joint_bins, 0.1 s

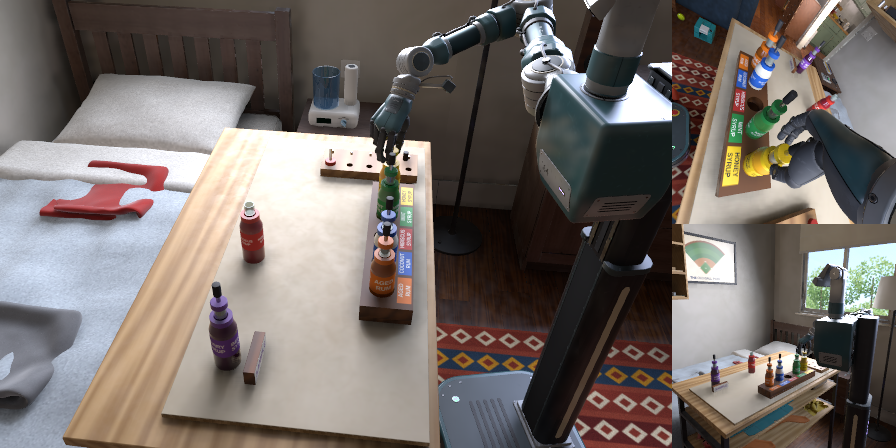R joints 70 109 -84 127 113 -46 -44, 332 -330 182, 0 0 -100, 66 75 0, 39, tips 15 20 125, 24 74 126, 6 74 126, -10 41 65, -22 39 59. Torso joints 719. Base. Camera 630 845 934, -11 -77 -63, -99 13 2

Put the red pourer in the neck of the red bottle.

133 130 136 129 132 117 133 108 128 128 128 128 128 128 128 128 128 128 128 128 128 128 128 128 128 128 128
